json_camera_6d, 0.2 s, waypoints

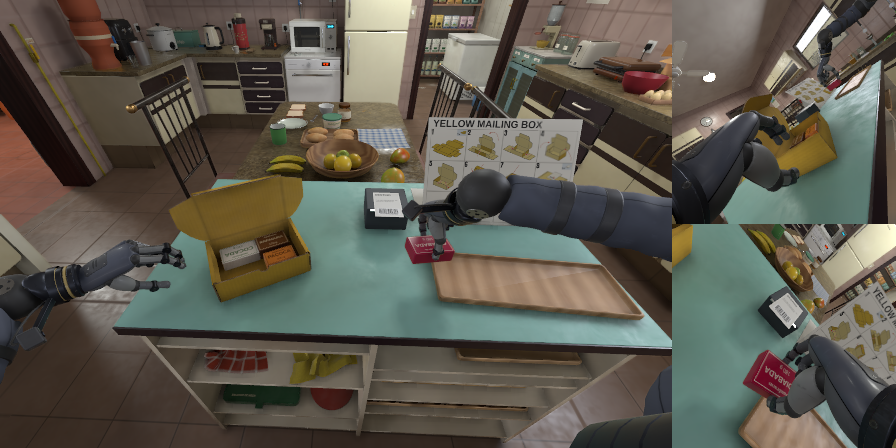R 209 42 619, 9 77 63, -14 -62 77, 36, tips 16 11 124, 15 79 126, 6 45 63, -10 42 56, -22 42 51. L -341 102 573, 59 28 76, -61 78 18, 45, tips 15 -17 125, 24 -77 125, 6 -77 126, -10 -41 66, -21 -39 60. Base. Head -19 40. Camera 535, 0 -77 -64
{"right": {"position": [0.209, 0.042, 0.619], "rotation": [-0.986, 0.157, -0.049, -0.137, -0.621, 0.772], "gripper": 0.036, "thumb": [0.016, 0.011, 0.124], "index": [0.015, 0.079, 0.126], "middle": [0.006, 0.045, 0.063], "ring": [-0.010, 0.042, 0.056], "little": [-0.022, 0.042, 0.051]}, "left": {"position": [-0.341, 0.102, 0.573], "rotation": [0.539, 0.566, -0.624, -0.606, 0.775, 0.179], "gripper": 0.045, "thumb": [0.015, -0.017, 0.125], "index": [0.024, -0.077, 0.125], "middle": [0.006, -0.077, 0.126], "ring": [-0.010, -0.041, 0.066], "little": [-0.021, -0.039, 0.060]}, "base": [0.000, 0.000, 0.000], "head": [-0.326, 0.696]}

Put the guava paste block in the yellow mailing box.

{"right": {"position": [0.147, 0.041, 0.616], "rotation": [-0.979, 0.183, -0.094, -0.188, -0.616, 0.765], "gripper": 0.021, "thumb": [0.016, 0.023, 0.123], "index": [0.016, 0.067, 0.124], "middle": [0.006, 0.045, 0.063], "ring": [-0.011, 0.042, 0.057], "little": [-0.021, 0.041, 0.052]}, "left": {"position": [-0.342, 0.102, 0.572], "rotation": [0.539, 0.566, -0.624, -0.605, 0.775, 0.180], "gripper": 0.045, "thumb": [0.015, -0.017, 0.125], "index": [0.024, -0.077, 0.125], "middle": [0.006, -0.077, 0.126], "ring": [-0.010, -0.040, 0.065], "little": [-0.021, -0.039, 0.059]}, "base": [0.000, 0.000, 0.000], "head": [-0.326, 0.696]}
